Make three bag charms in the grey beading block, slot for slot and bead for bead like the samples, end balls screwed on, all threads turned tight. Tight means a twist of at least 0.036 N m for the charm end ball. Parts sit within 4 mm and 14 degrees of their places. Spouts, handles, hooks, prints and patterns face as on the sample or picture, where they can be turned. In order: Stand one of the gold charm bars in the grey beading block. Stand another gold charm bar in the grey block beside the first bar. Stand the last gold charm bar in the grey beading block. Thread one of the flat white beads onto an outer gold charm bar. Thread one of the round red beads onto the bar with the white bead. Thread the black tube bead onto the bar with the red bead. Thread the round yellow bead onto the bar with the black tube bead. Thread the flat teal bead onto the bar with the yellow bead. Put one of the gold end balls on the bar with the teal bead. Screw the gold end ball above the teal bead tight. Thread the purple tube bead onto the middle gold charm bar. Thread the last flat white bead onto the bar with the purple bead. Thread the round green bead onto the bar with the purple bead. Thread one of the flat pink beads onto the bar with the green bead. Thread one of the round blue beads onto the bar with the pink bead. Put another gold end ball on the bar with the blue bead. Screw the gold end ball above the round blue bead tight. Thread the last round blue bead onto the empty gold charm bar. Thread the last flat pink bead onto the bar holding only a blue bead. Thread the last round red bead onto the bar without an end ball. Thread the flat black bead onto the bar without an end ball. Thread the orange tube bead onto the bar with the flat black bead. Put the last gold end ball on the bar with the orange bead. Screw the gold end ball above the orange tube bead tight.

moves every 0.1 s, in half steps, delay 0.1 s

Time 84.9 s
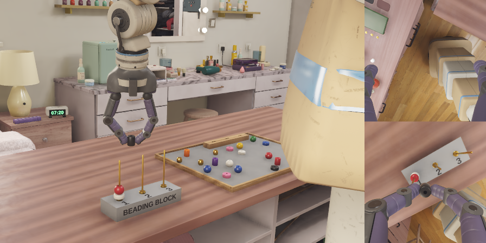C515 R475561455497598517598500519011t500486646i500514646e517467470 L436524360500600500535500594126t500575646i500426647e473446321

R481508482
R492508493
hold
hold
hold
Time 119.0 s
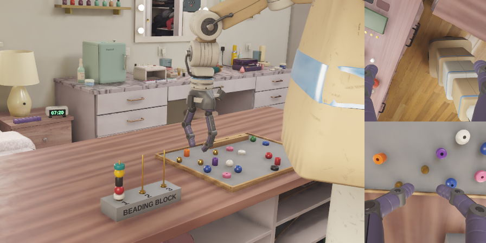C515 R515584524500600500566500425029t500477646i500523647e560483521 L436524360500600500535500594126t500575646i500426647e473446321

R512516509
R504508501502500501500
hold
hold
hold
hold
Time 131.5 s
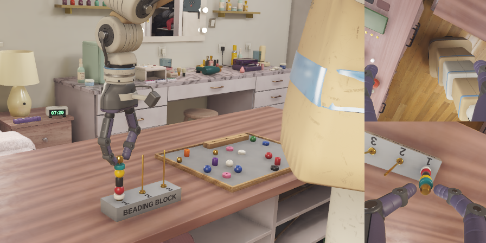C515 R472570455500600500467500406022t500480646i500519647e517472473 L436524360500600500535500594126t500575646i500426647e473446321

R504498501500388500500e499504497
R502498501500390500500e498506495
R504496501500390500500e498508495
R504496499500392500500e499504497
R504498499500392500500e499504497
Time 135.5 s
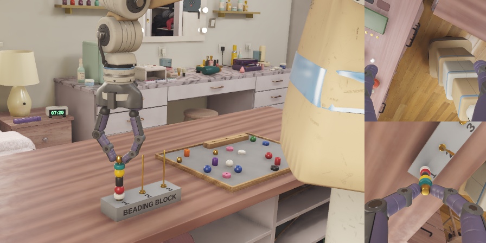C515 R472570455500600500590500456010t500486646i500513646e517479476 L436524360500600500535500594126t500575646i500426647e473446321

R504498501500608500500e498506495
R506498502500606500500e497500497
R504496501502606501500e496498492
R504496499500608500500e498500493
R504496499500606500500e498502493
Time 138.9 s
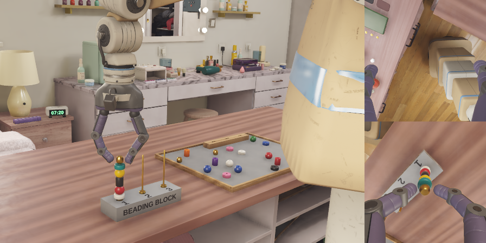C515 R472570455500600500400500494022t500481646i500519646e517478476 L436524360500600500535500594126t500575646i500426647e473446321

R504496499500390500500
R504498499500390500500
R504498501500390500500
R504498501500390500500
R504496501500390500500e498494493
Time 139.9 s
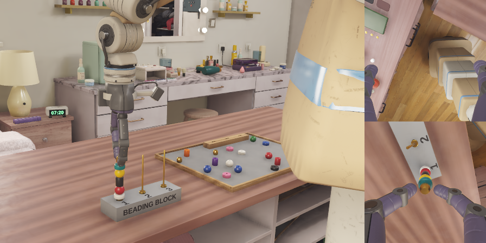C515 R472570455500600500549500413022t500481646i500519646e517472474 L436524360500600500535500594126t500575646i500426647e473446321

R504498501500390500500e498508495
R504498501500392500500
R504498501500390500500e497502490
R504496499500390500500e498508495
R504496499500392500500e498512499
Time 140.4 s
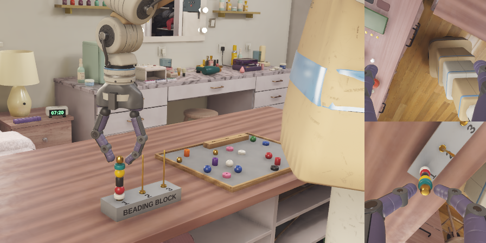C515 R472570455500600500600500495022t500481646i500519646e517472473 L436524360500600500535500594126t500575646i500426647e473446321

R504498501500392500500
R504498501500390500500e499502497
R504496499500390500500
R504498501500390500500e499502497
R504496501500390500500e498508499
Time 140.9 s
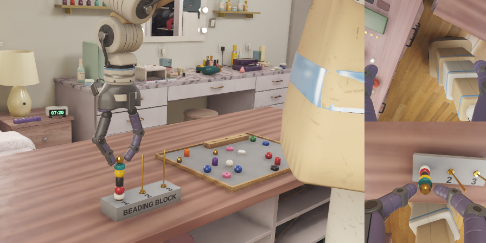C515 R472570455500600500565500576022t500481646i500519646e517472473 L436524360500600500535500594126t500575646i500426647e473446321

R504498501500396500500
R504498501500410500500e499502497
R504498499500434500500
R504498501500464500500
R504496501
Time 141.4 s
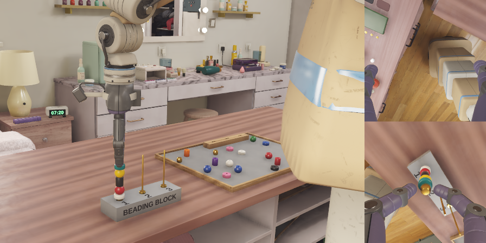C515 R472570455500600501482500598022t500481646i500519646e517471473 L436524360500600500535500594126t500575646i500426647e473446321

hold
hold
Rt500505500i500495500
hold
Rt500505500
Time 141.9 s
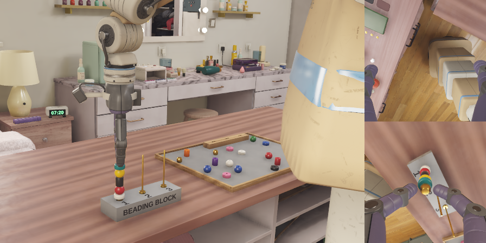C515 R472570455500600501480500598018t500483646i500517647e517471473 L436524360500600500535500594126t500575646i500426647e473446321

R504498501t500501500i500499500
Rt500504499i500494498
Rt500505498i500492497
R504498501500502500500i500492497
R504498501499524502500t500505498
R504496499499550502500
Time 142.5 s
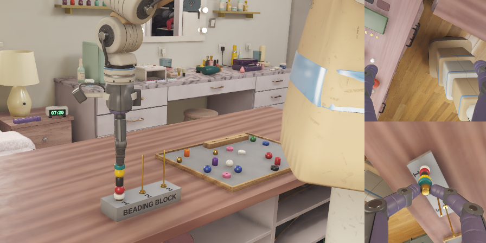C515 R472570455500600500488500599010t500487646i500514646e517472473 L436524360500600500535500594126t500575646i500426647e473446321

R504496501500578500500
R504498501500598500500
R504498499500606500500
R504498499500608500500
R504498501500608500500
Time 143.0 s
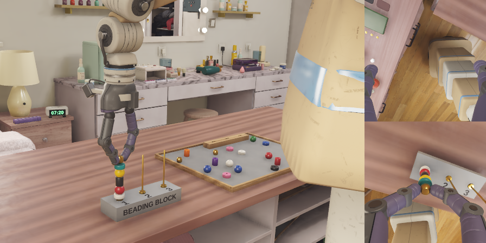C515 R472570455500600500567500574010t500487646i500514646e517477475 L436524360500600500535500594126t500575646i500426647e473446321

R504498501500610500500
R504498501500610500500e497516497
R504496499500610500500e498506495
R504496499500608500500e496496494
R504498499500610500500
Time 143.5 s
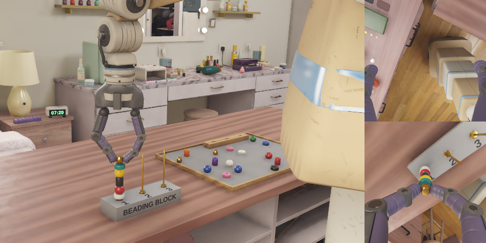C515 R472570455500600500598500482010t500487646i500514646e517479476 L436524360500600500535500594126t500575646i500426647e473446321

R504498499502608501500e496502492
R504498501500608500500e498500493
R504496501500610500500e496500494
R504496501500612500500e498502493
R506498500500610500500e497502497
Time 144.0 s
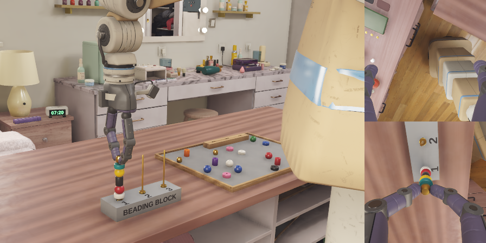C515 R472570455500600500537500407010t500487646i500514646e517480476 L436524360500600500535500594126t500575646i500426647e473446321

R504498499500608500500
R504498501500610500500e496502494
R504498499500608500500e496496492
R504496499500608500500e498500495
R504498499500610500500e498506495
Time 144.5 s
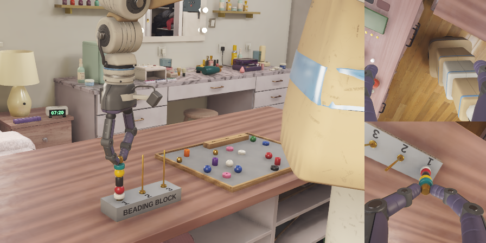C515 R472570455500600500442500419010t500487646i500514646e517480476 L436524360500600500535500594126t500575646i500426647e473446321

R504496501500610500500e498502495
R504496501501610503500e499500497
R506498502502608501500e498502495
R506498502500608500500e498502495
R504496499499588502500
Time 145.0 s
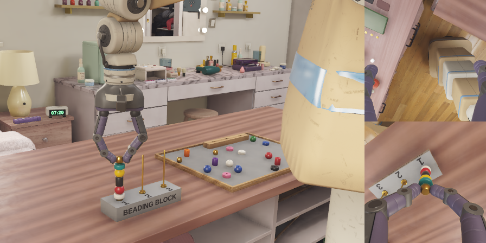C515 R472570455500600500400500505010t500487646i500514646e517480476 L436524360500600500535500594126t500575646i500426647e473446321

R504496499499568502500
R504500499500538500500
hold
hold
hold
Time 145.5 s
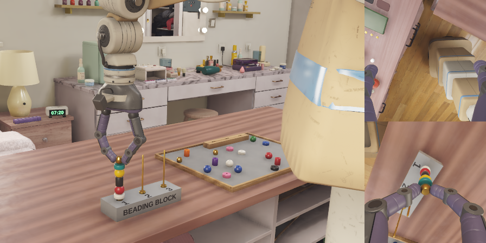C515 R472570455500600500407500536010t500487646i500514646e517481476 L436524360500600500535500594126t500575646i500426647e473446321

R504496501t500502499i500497499
Rt500500499i500499500
Rt500498500i500502500
Rt500496500i500504500
Ri500504500
Rt500497500
Rt500498500i500502500
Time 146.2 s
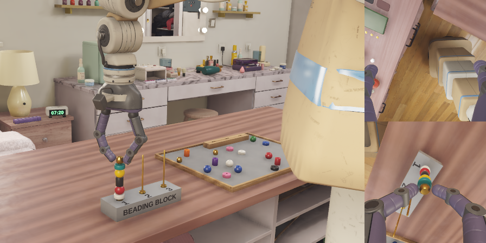C515 R472570455500600500407500536019t500482646i500518646e517481476 L436524360500600500535500594126t500575646i500426647e473446321

hold
R504498499500488500500i500501500
R506498500500464500500
R504498499500436500500t500499500
R504496501500410500500
R504496501500396500500e497476490
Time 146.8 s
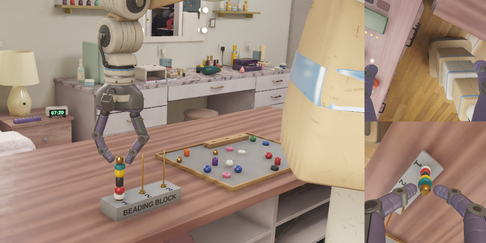C515 R472570455500600501400500502022t500480646i500519646e517479476 L436524360500600500535500594126t500575646i500426647e473446321

R506498500498392499500
R504498499498390499500
R504496501500392500500
R504496501500392500500
R504498501500392500500
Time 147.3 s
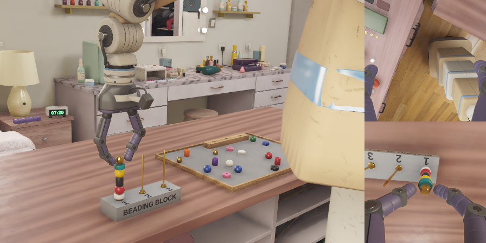C515 R472570455500600500443500418022t500480646i500519646e517473474 L436524360500600500535500594126t500575646i500426647e473446321

R504498501500390500500e498498493
R504498499500390500500e498506495
R504498501500392500500e499502497
R504496501500390500500e499502497
R504498499500390500500e499502497
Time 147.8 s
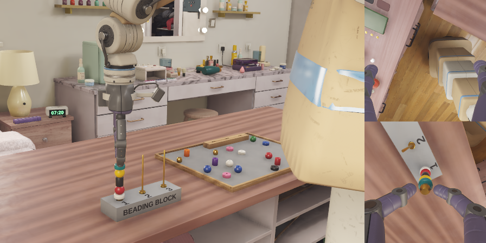C515 R472570455500600500530500405022t500480646i500519646e517472473 L436524360500600500535500594126t500575646i500426647e473446321

R504498499500390500500e498504495
R504498499500390500500e498504495
R504498501500392500500e498506495
R504498501500392500500e499504497
R504496501500390500500e499504497
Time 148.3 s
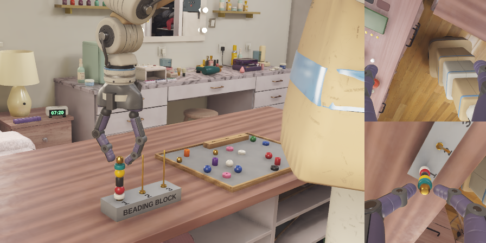C515 R472570455500600500599500484022t500480646i500519646e517472473 L436524360500600500535500594126t500575646i500426647e473446321

R504496501500390500500e499502497
R504498499500392500500e498502495
R504498499500392500500e498506495
R504498501500392500500e499504497
R504498501500390500500e499504497
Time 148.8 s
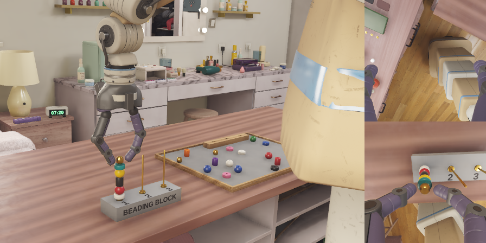C515 R472570455500600500567500574022t500480646i500519646e517472473 L436524360500600500535500594126t500575646i500426647e473446321

R502496501500390500500e498504495
R504496501500400500500
R504498499498420499500
R504498499500450500500
R504496501500478500500
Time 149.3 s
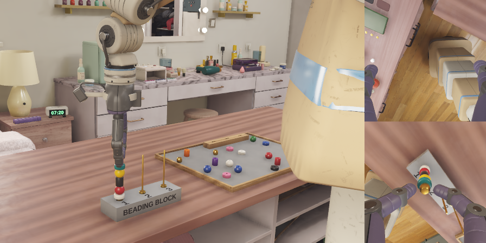C515 R472570455500600500491500600022t500480646i500519646e517471473 L436524360500600500535500594126t500575646i500426647e473446321

hold
hold
R504498501
Rt500504500i500496500
R504498501
Ri500496500
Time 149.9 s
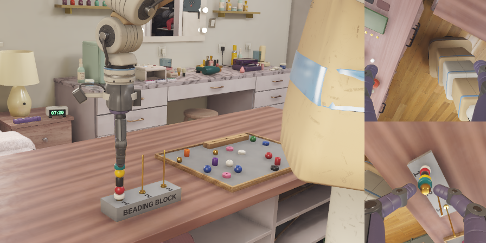C515 R472570455500600500482500598019t500482646i500517646e517470472 L436524360500600500535500594126t500575646i500426647e473446321

Rt500504500i500496500
Rt500501500i500498500
Rt500504499i500493498
Rt500504498i500492497
Rt500505498
R502498501499512502500
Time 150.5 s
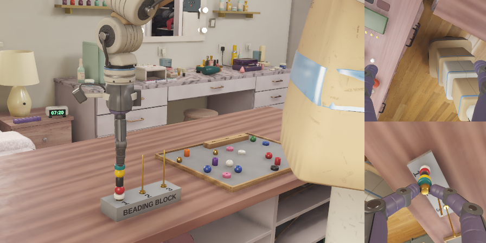C515 R472570455500600500482500598011t500485645i500513646e517470472 L436524360500600500535500594126t500575646i500426647e473446321

R502496501499534502500
R504496501500560500500
R504498501500584500500
R504498499500596500500
R504498499500602500500
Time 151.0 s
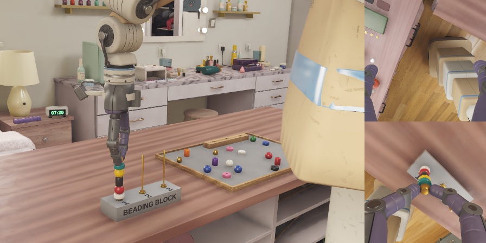C515 R472570455500600500531500595010t500486645i500513646e517474474 L436524360500600500535500594126t500575646i500426647e473446321

R504496501500604500500
R504496501500604500500
R504498499500592500500
R504498499500572500500
R504498501500548500500
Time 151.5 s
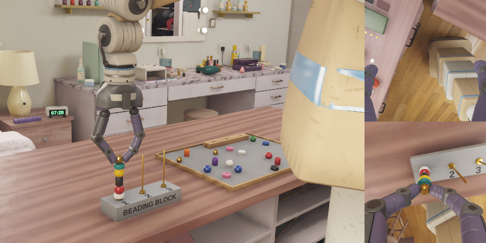C515 R472570455500600500591500542010t500486645i500513646e517478476 L436524360500600500535500594126t500575646i500426647e473446321

R504498501502522501500
hold
hold
hold
R504496499500522500500
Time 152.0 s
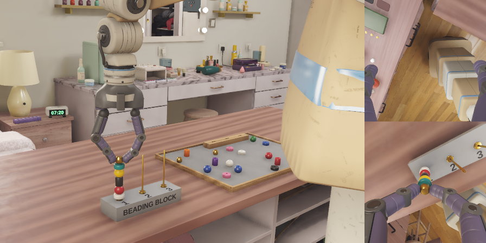C515 R472570455500600501598500521010t500486645i500513646e517480476 L436524360500600500535500594126t500575646i500426647e473446321

R504496499500550500500e496504494
R502498501500576500500e496500492
R502498501499594502500 Le497506508
R504496499499602502500e501500496
R504496501500600500500
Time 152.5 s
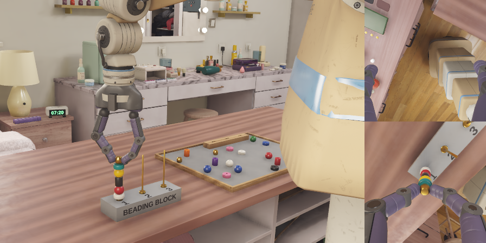C515 R472570455500600500592500461010t500486645i500513646e517479476 L436524360500600500535500594126t500575646i500426647e473446321

R504500501500584500500e496504492
R504498501500562500500
R504496499500534500500
hold
hold
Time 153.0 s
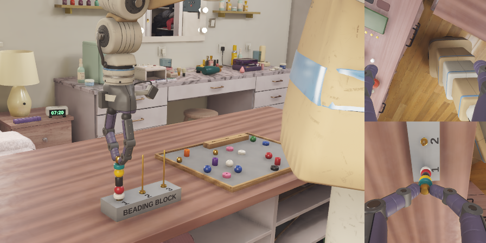C515 R472570455500600500556500417010t500486645i500513646e517480476 L436524360500600500535500594126t500575646i500426647e473446321

R504496501500500500500
hold
R504498501500504500500
R504498499499524502500e501494496
R504496499499548502500
R504496501500572500500e496504494
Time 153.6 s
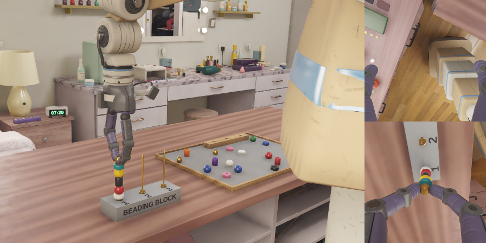C515 R472570455500600500546500411010t500486645i500513646e517480476 L436524360500600500535500594126t500575646i500426647e473447321

R504498501500592500500e496504492
R504498501500602500500
R504498501500600500500e496502492
R504498501500586500500
R504496499500564500500e498498493
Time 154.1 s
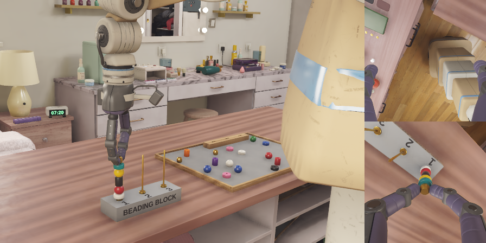C515 R471570455500600500465500406010t500486645i500513646e517480475 L436524360500600500535500594126t500575646i500426647e473446321

R506498500500536500500
R506496500500514500500
hold
R504498501
hold
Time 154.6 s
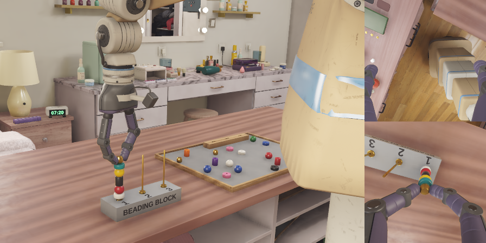C515 R472570455500600500444500417010t500486645i500513646e517480476 L436524360500600500535500594126t500575646i500426647e474447321

hold
R504498499499522502500
R504496501499550502500e501502498
R504496501500576500500
R504498501500592500500e499500491
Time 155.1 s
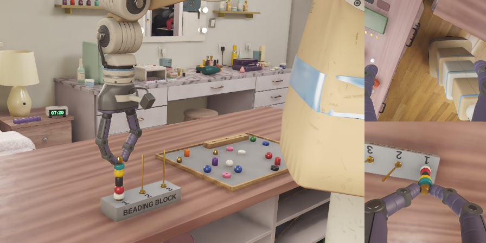C515 R471570455500600500426500433010t500486645i500513646e517480476 L436524360500600500535500594126t500575646i500426647e473447321

R504500501500602500500
R504496501500600500500e498506495
R504496501500586500500e496502494
R506498502500564500500e498496495
R504498501500536500500
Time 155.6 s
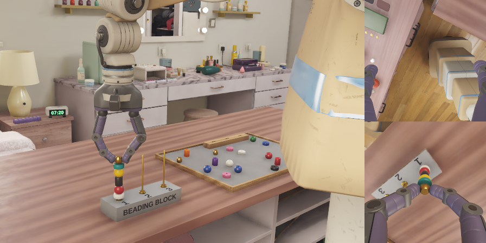C515 R471570455500600500401500510010t500486645i500513646e517480476 L436524360500600500535500594126t500575646i500426647e474447321

R504496501
R504496499499502502500
hold
hold
Rt500504499i500496499
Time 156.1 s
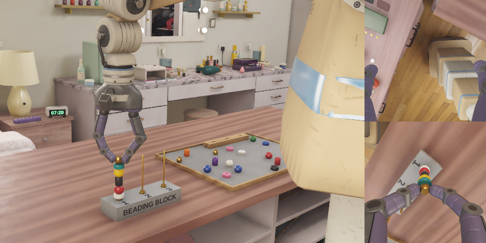C515 R471570456500600500402500521010t500486645i500513646e518480476 L436524360500600500535500594126t500575646i500426647e474447321

Rt500501500i500499500
Rt500499500i500501500
Rt500496500i500503500
hold
Ri500503500
Ri500503500
